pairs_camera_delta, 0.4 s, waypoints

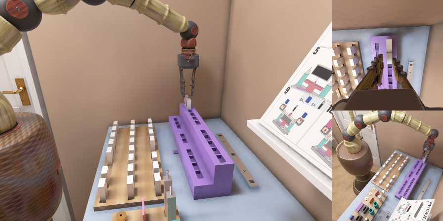R 103 -92 995, 1 93 38, 99 -6 12, 25. Base. Camera 1303, -2 -93 -38

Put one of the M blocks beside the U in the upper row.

position x=-78 y=+0 z=-9 rotation rx=+0.1 ry=+0.2 rz=-0.4 grip=+7 | base forward=+0 left=+0 turn_left=+0.0
